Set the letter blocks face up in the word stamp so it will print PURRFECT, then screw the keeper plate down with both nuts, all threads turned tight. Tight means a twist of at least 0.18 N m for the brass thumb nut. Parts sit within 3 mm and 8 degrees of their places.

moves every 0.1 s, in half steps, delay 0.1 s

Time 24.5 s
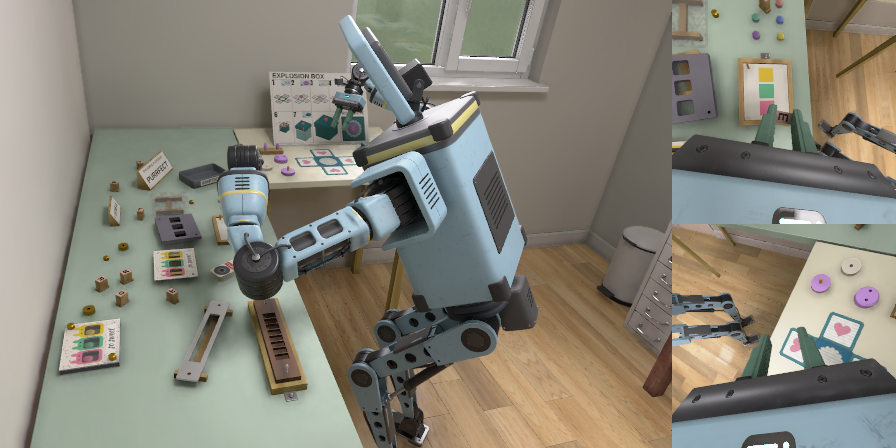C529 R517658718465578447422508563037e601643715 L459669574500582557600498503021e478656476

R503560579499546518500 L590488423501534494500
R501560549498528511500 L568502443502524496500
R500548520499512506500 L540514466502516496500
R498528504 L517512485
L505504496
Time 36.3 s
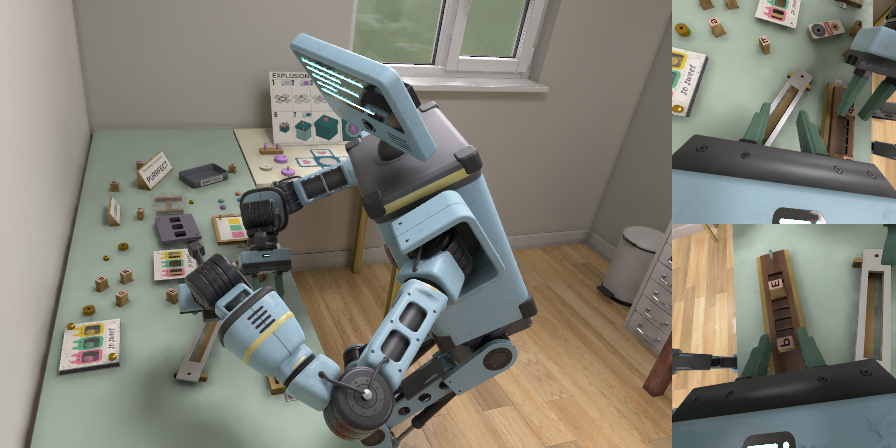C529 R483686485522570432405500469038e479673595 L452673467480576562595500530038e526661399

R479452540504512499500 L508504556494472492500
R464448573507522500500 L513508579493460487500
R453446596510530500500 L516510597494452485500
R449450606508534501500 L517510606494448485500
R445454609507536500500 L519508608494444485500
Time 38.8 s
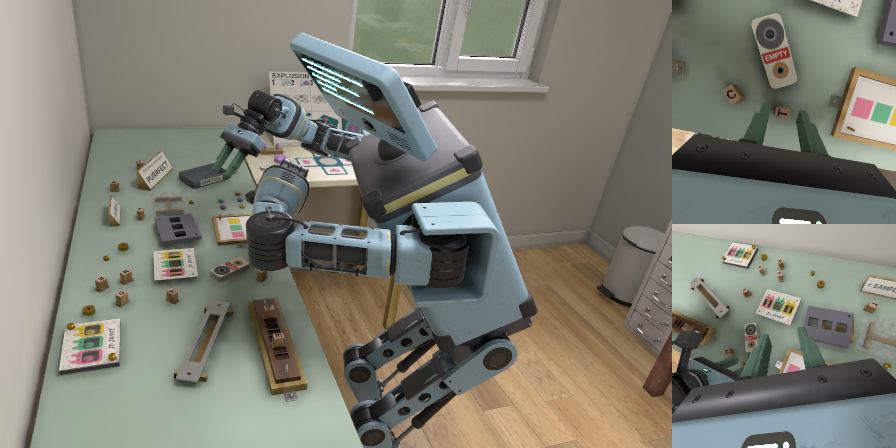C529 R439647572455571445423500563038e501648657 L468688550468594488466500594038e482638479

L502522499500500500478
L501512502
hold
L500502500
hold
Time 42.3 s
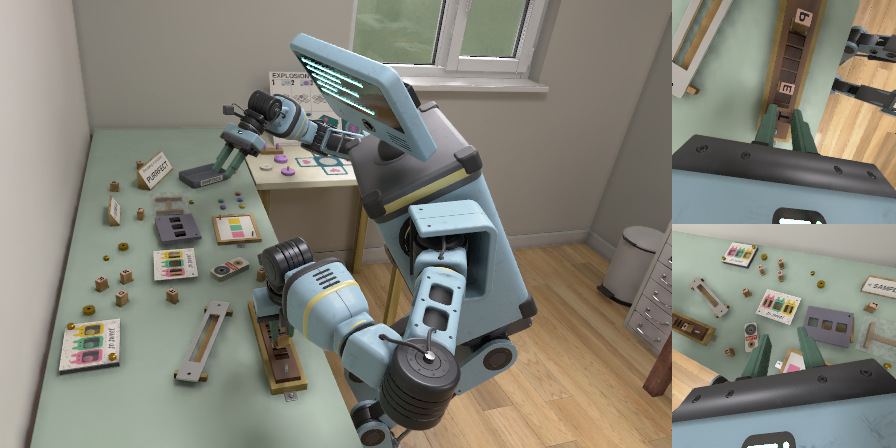C529 R439647572456571445423500563038e501648657 L492679457498597525595494531021e544634386

L502532499
L500526500
L500516500
L497508502
L494504505
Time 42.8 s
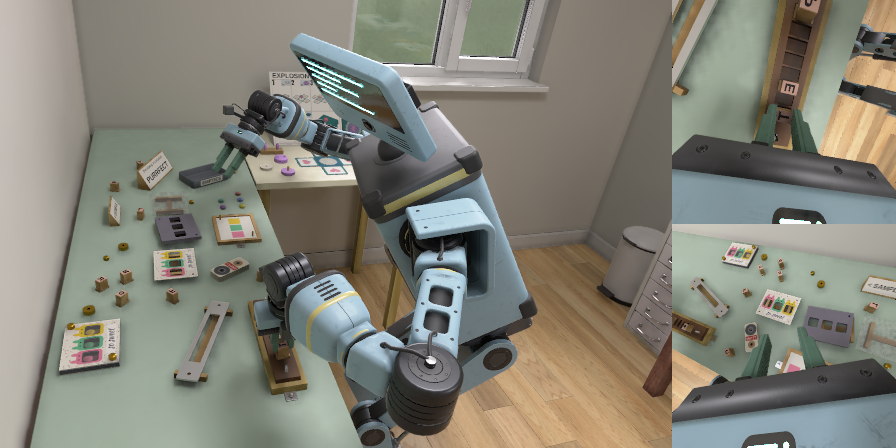C529 R439647572456571445423500563038e501648657 L492686457497597526595495531021e546636386

L494506505501500502500
L498508501505500504500
L503506498510500510500
L506504495512500516500
L505502496508500511500
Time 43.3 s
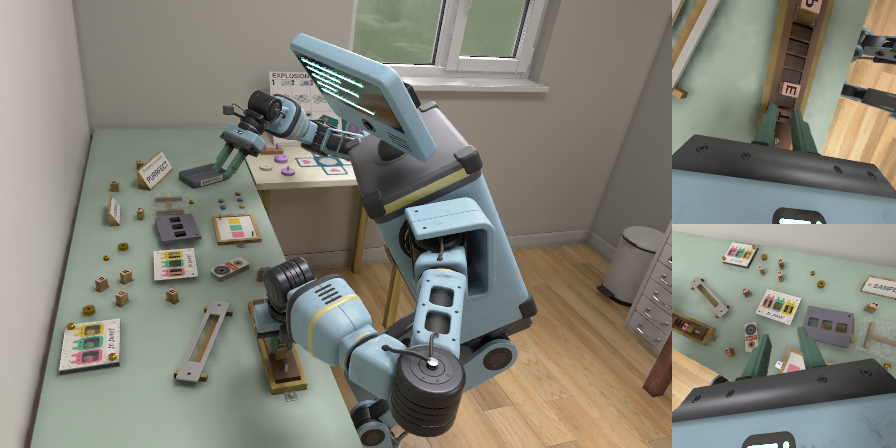C529 R439647572456571445423500563038e501648657 L492687457494595529595497531021e548636385

hold
L500502500
hold
L500502500500500500517
hold
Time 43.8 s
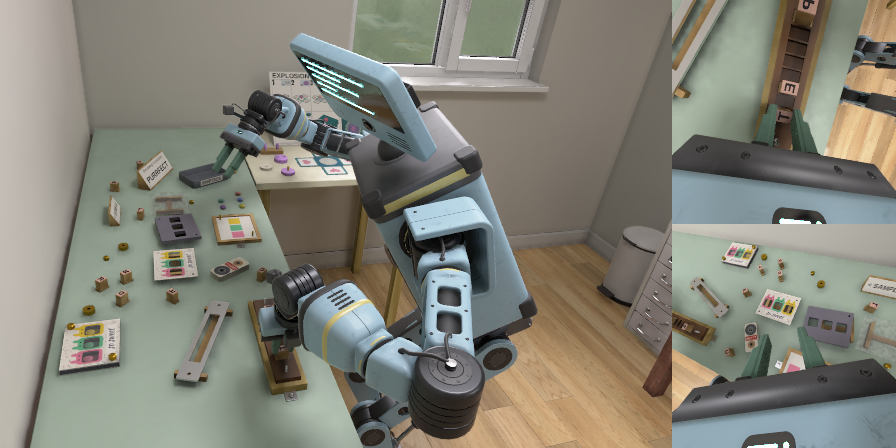C529 R439647572456571445423500563038e501648657 L492687457489594533595501531021e553636384

hold
hold
R503502498500502500500 L498496501
R514514482500516497500 L492478506501498502500
R525532462501532494500 L476462515502496503500
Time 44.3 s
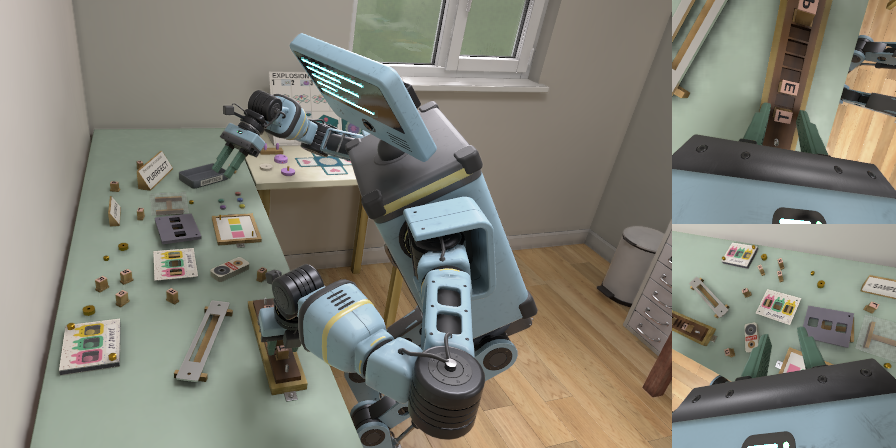C529 R439647572455571446423500564038e501648657 L492687457489594533595500531038e553636384

R538546443503548493500 L446470532504492505500e442500512
R545556433501560492500e435532424 L421486548507486507500e421506520
R550560426500568493500 L402496559510484510500e410510526
R556564425498572494500 L397500562510482510500e405520536
R552552432498566497500e426524361 L408498557509484509500e421518538
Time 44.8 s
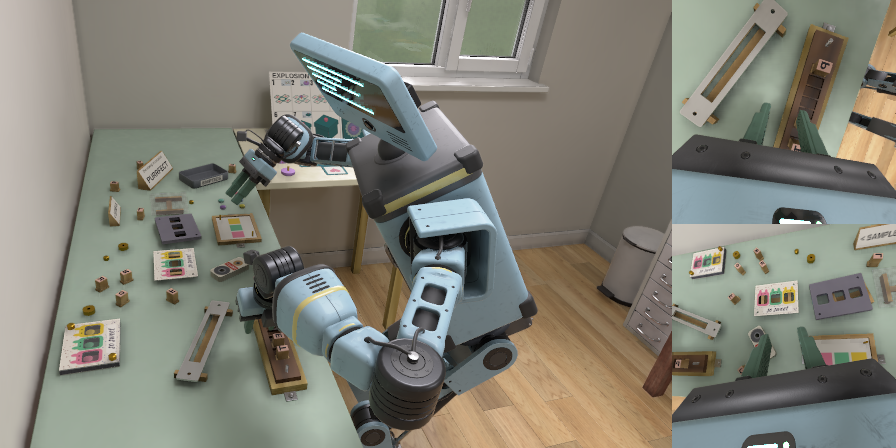C529 R450660557441575471459504591038e488655641 L476682466481591536592504540038e537637388

R543542444500554497500e439476391 L428500547509488509500e441514531
R535534457502544496500e446418423 L443500537507490507500e456510524
R533530464500540497500e456394428 L446500534506490505500
R536538461503542498500e461392409 L438502537507490507500
R542548452504550499500e470400376 L422500546509488509500
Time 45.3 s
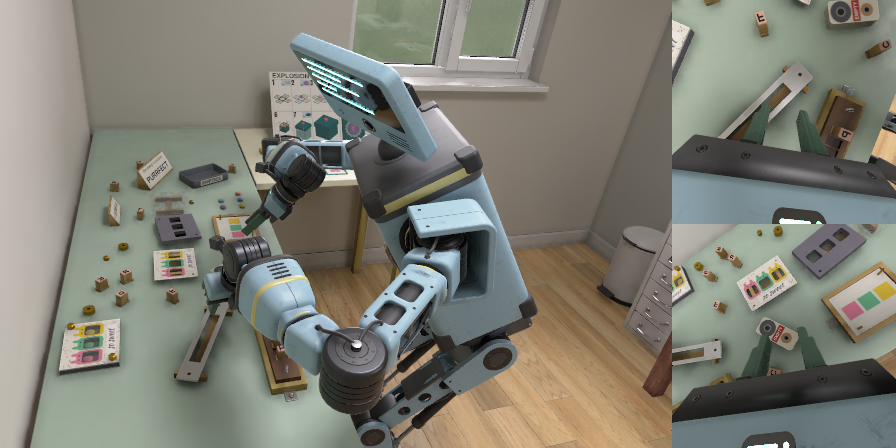C529 R460670544436576499503504600038e472644613 L458681478472587540587506549038e520640396

R546552447506554501500e486422352 L409500556511486509500
R536550461504542502500e498456388 L398498564514484509500
R522544479501526502500e503484433 L392500569514482509500
R511528492500512500500e504496465 L385498573515482511500
L384496572515482511500
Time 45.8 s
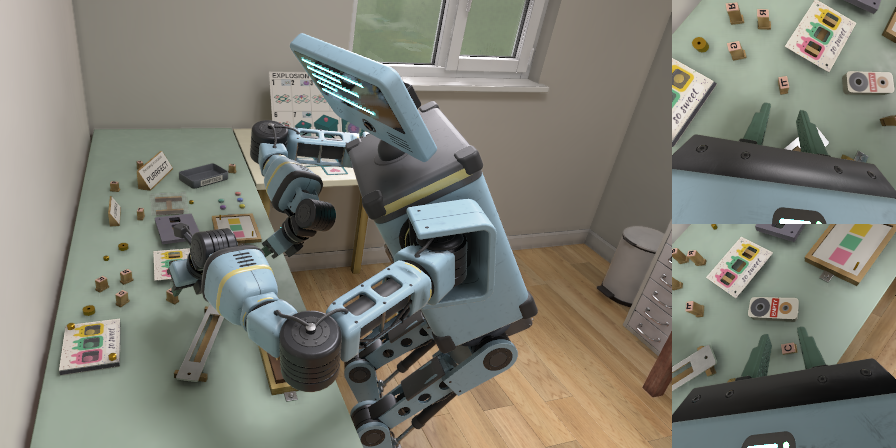C529 R471684532441575529544500590038e468627583 L431681494459580544578506562038e503644411

R500502497499500498500 L384498569515482511500
L387498569517484510500
R500500500 L393500567517484510500
L401504562514486509500
L429516542510490507500
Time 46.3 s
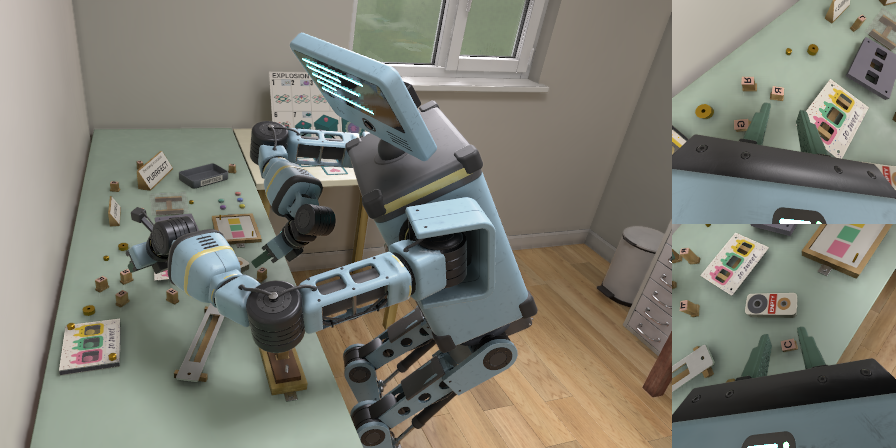C529 R471685532441575530546500589038e469627582 L401680512446569548568501574038e489649436

L459526522506494505500
L484520505
L496508501
hold
hold
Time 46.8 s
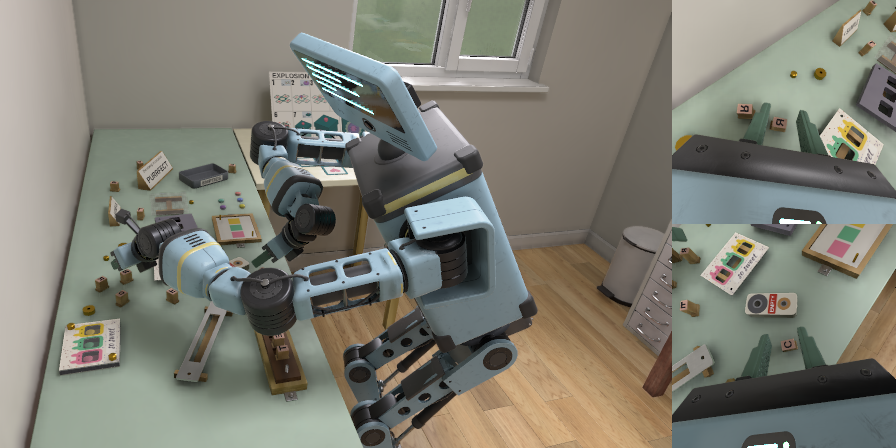C529 R471685532441575530546500589038e469627582 L390684519441564549564500577038e486651447

L500512500
L499526498502498499500
L499530498
L500524500500500500478
L502518499
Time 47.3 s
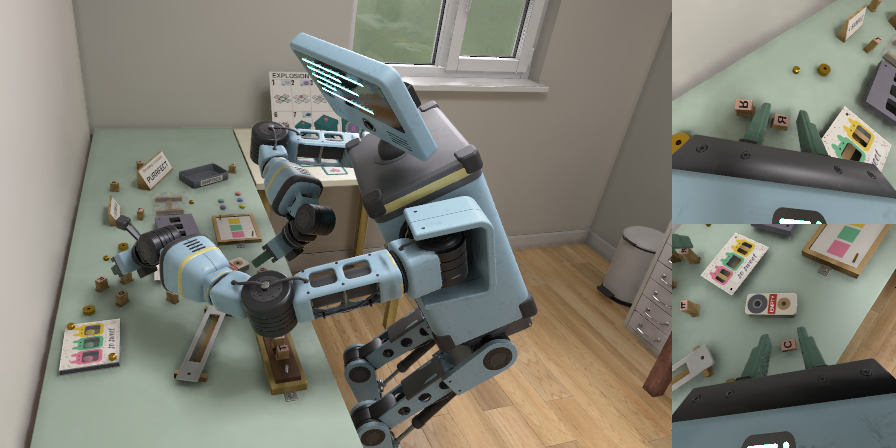C529 R471685532441575530546500589038e469627582 L390688518441564549563499578038e486653448

hold
L499502498
hold
L500502500500500500494
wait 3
L500474500
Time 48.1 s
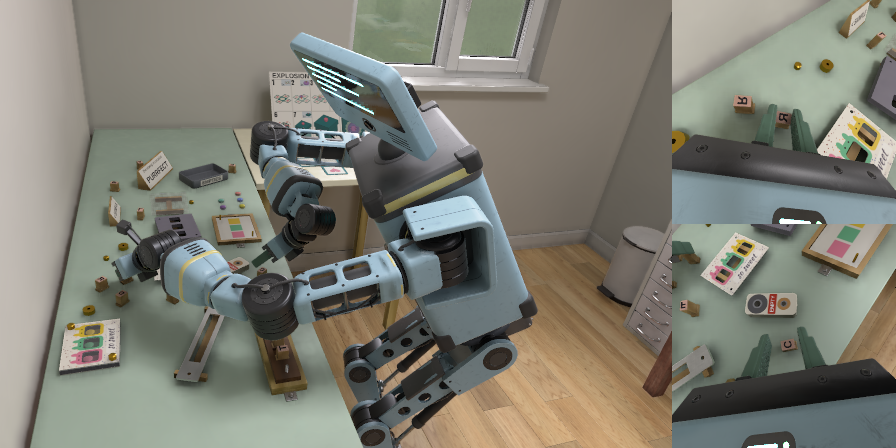C529 R471685532441575530546500589038e469627582 L390691518441564549563499577021e486655448

L508446497
L537426483499506498500
L571430466498512497500e519466414
L601452452496518495500
L621480445495522494500
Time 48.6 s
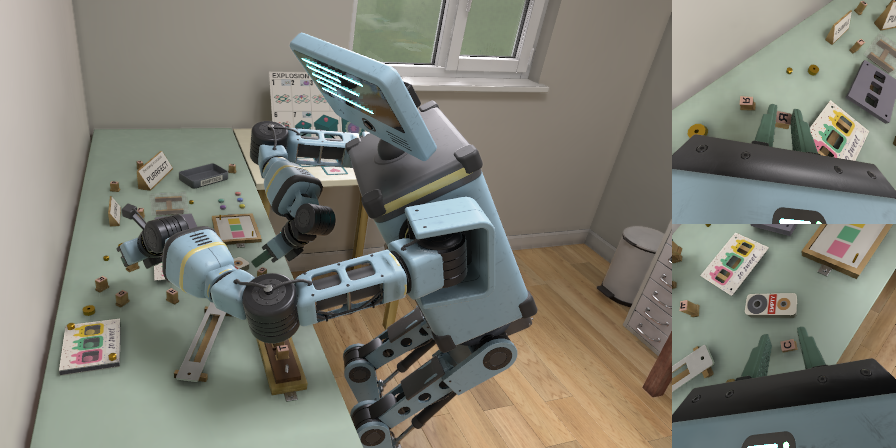C529 R471685532441575530546500589038e469627582 L398677515443565551566500575021e488649437

L628494442495522494500
L631496442497522492500
L629496443497524492500
L631498442497524492500e581488414
L631498442498524494500e589486418
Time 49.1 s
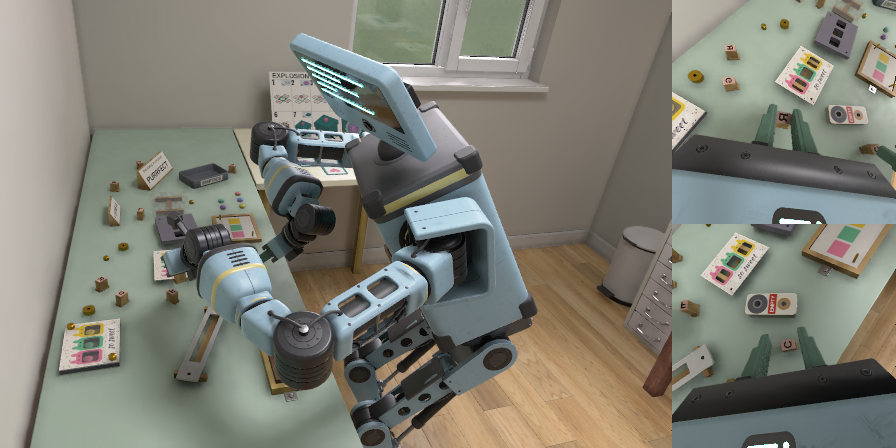C529 R471685532441575530545500589038e469627582 L432674500457570557580499561021e505647410

L630496440501524494500e596486425
L630496440501524494500e602484433
L631496442501524494500e608480441
L626498446502524496500e614474447
L612502451502522496500
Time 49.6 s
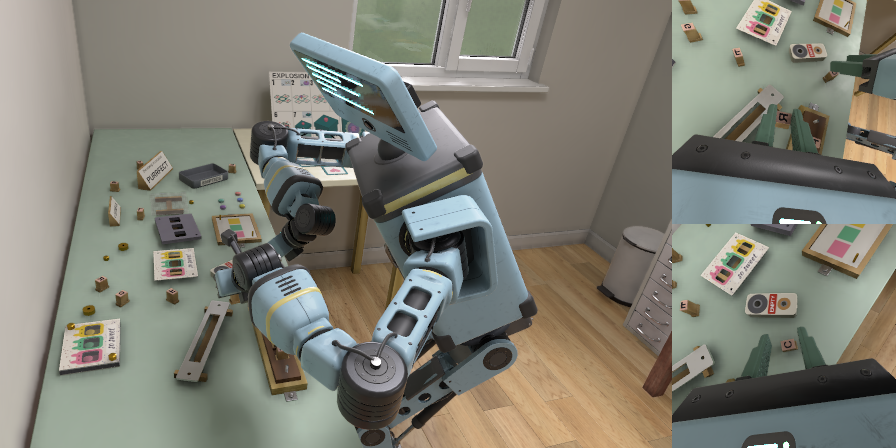C529 R471685532441575530546500589038e469627582 L467674484473572564590496543021e532643391

L582510463502516496500
L551518478502510496500
L523516491502506499500
hold
hold
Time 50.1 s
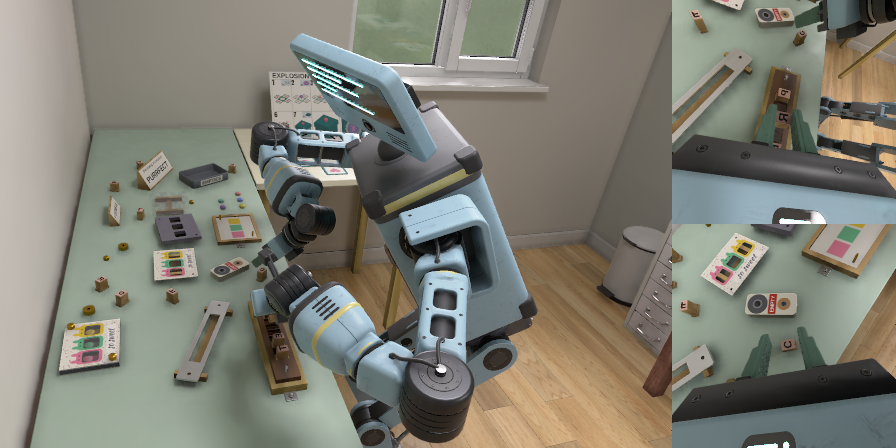C529 R471685532441575530546500589038e469627582 L485676476483571568595493531021e550639385

hold
R500514500499498498500e502488496 L502510499
R502528499e503478490 L503522498498500501500
R503532500500498500500e504486485 L503530498
R500528500e502492489 L502532499
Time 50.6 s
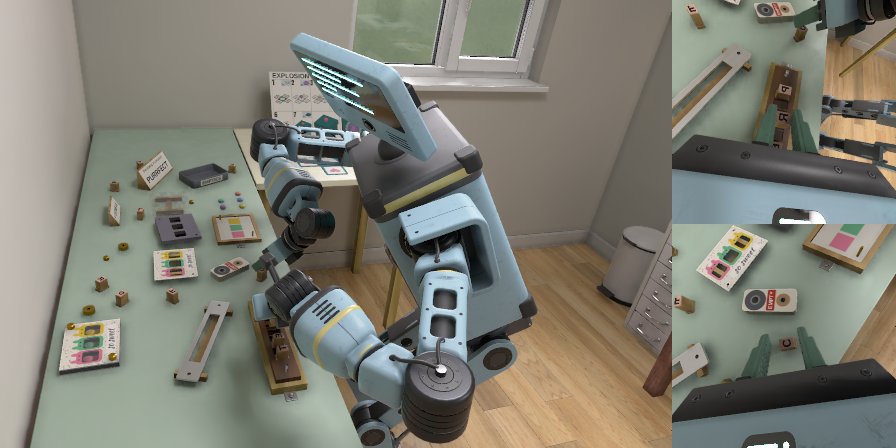C529 R471689532442576529545500589038e469625581 L486679476482571568595494531021e551639385

R500518500e501492494 L500528500
R500508500500500500478e500488497 L498518501
Re503490493 L494508502
L492504503
L494502502501500502500
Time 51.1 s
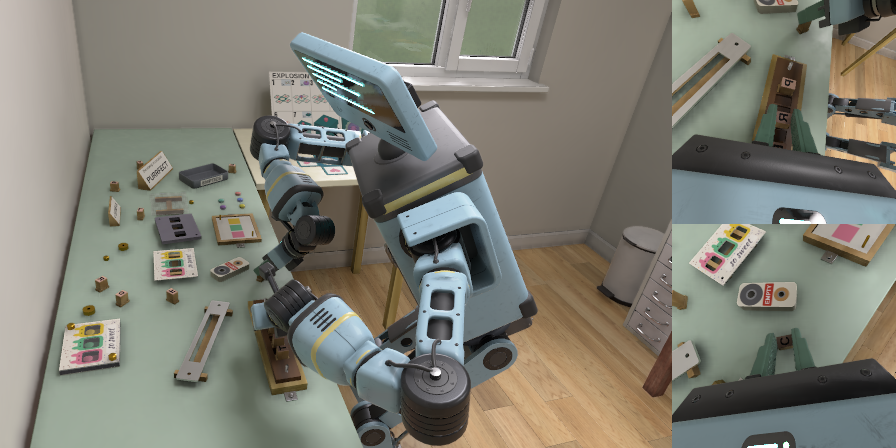C529 R471692532441575529544500590021e469623579 L485685476482571568595494531021e550640385

L500504500504500505500
L503506498508500511500
R500500500500500500494 L506506495513500515500
L506504495510500510500
hold
